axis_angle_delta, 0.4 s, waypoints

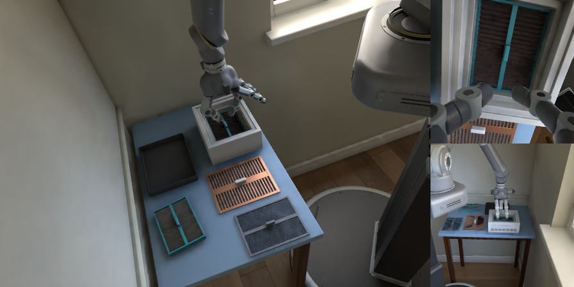R 520 25 136, 0 0 -100, -67 -75 0, 21, tips 0 -23 176, 30 124 157, 0 21 178, -30 124 157. Base. Camera 151 670 806, 38 -57 -73, -90 -39 -17

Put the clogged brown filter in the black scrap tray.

position: 2.1 -2.5 -1.0; rotation: -0.01 -0.04 -1.00 7.1; gripper: 2.2; thumb: 0.0 0.0 0.0; middle: 0.0 0.0 0.0
base: 0.0 0.0 0.0
